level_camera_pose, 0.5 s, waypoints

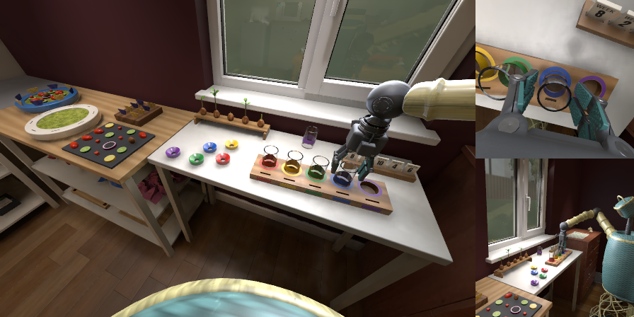R 354 416 414, -1 100 1, 92 1 -39, 68. Base. Camera 1298, 0 67 75, 100 0 0
R588604354499600501592501461068 B500500500

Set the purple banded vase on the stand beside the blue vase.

R589593356
